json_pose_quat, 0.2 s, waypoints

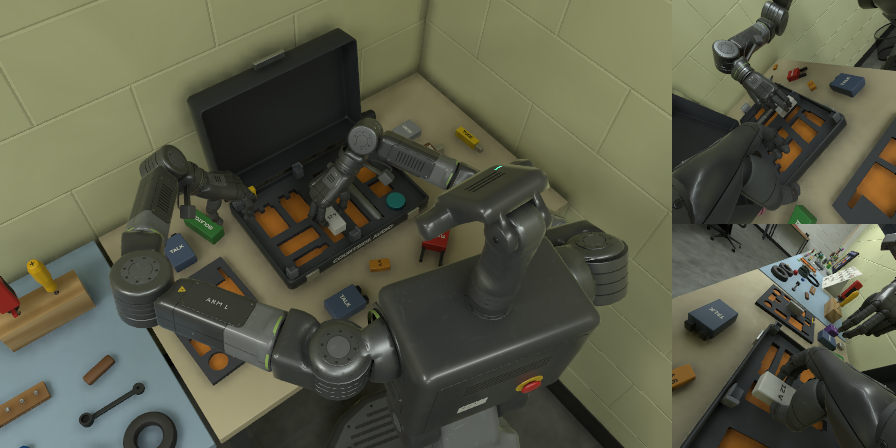R 475 69 81, -1 -1 -100, -25 97 -1, 29, tips 15 24 124, 24 68 125, 6 68 125, -10 42 56, -22 42 51. L 504 290 151, 0 0 -100, 0 100 0, 44, tips 15 -17 125, 24 -76 125, 6 -76 125, -10 -40 66, -22 -40 59. Base. Camera -319 355 1268, 53 -20 -82, -35 -94 0
{"right": {"position": [0.475, 0.069, 0.081], "rotation": [0.004, 0.127, -0.992, 0.004], "gripper": 0.029, "thumb": [0.015, 0.024, 0.124], "index": [0.024, 0.068, 0.125], "middle": [0.006, 0.068, 0.125], "ring": [-0.010, 0.042, 0.056], "little": [-0.022, 0.042, 0.051]}, "left": {"position": [0.504, 0.290, 0.151], "rotation": [0.000, 0.001, 1.000, -0.002], "gripper": 0.044, "thumb": [0.015, -0.017, 0.125], "index": [0.024, -0.076, 0.125], "middle": [0.006, -0.076, 0.125], "ring": [-0.010, -0.040, 0.066], "little": [-0.022, -0.040, 0.059]}, "base": [0.000, 0.000, 0.000]}

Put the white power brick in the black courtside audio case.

{"right": {"position": [0.476, 0.069, 0.065], "rotation": [0.002, 0.130, -0.991, 0.004], "gripper": 0.014, "thumb": [0.017, 0.044, 0.119], "index": [0.022, 0.058, 0.122], "middle": [0.006, 0.057, 0.121], "ring": [-0.011, 0.043, 0.056], "little": [-0.021, 0.041, 0.051]}, "left": {"position": [0.504, 0.289, 0.152], "rotation": [0.001, 0.001, 1.000, -0.001], "little": [-0.022, -0.040, 0.058]}}
